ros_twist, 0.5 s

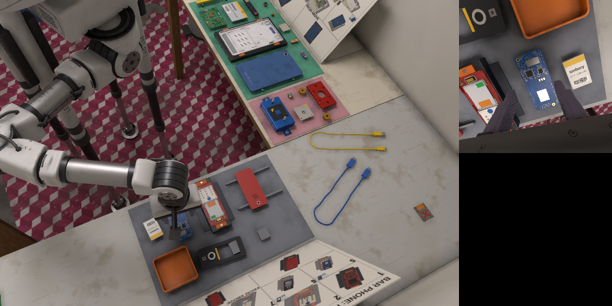R 614 -168 52, 0 1 -100, -52 -86 -1, 57. Camera 855 -331 910, -27 40 -88, 76 65 6

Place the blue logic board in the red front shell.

twist: {linear: {x: -0.004, y: -0.004, z: -0.015}, angular: {x: 0.00, y: -0.01, z: 0.17}}
gripper: {position: 0.057}
